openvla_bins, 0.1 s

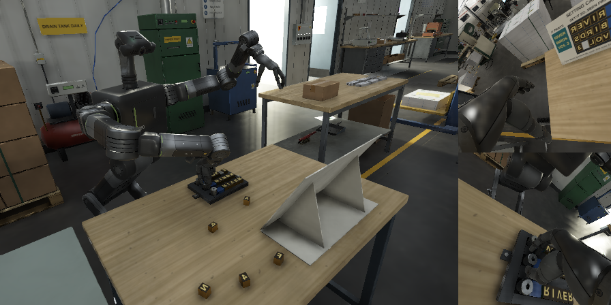R -93 122 1087, 4 90 43, -49 -36 79, 31, tips 15 24 124, 24 70 126, 6 70 125, -10 40 66, -22 39 59. L 181 -308 1245, 4 90 43, -88 -17 45, 96, tips 15 12 123, 21 -106 124, 4 -106 125, -13 -107 122, -28 -104 102. Base. Camera 612, -4 -91 -42

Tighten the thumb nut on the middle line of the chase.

128 128 128 127 89 111 82 128 128 128 128 128 128 128 128 128 128 128 128 128 128 128 128 128 128 128 128 128 255 128 128 128 128 128 128 128 128 128 128 128 128 128 128 128 128 128 128
